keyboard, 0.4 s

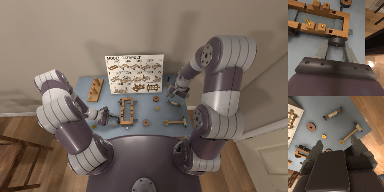R 202 633 384, -1 100 -1, 82 0 -57, 94. L -194 779 292, 71 71 3, 4 0 -100, 49. Base. Head 0 57. Camera 805, 0 84 54, 100 0 0

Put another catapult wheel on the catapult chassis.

L> d11 x10
